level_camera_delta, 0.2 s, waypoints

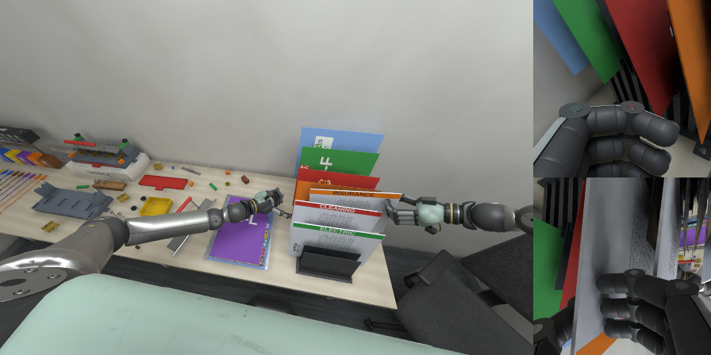R 411 543 317, -71 55 44, -52 2 -85, 0, tips 0 -24 144, 23 -11 127, 0 -11 127, -23 -10 127. L 71 650 437, 80 31 51, 41 34 -85, 54, tips 0 94 133, 23 22 98, 0 22 98, -23 22 98. Base. Head 10 50. Camera 797, 0 77 64, 100 0 0

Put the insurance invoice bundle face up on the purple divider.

R502468506497496486501t500530484i500493496m500493497r500492495 L457496496498503502501t500500500i500500501m500500500r500500500 B500500500
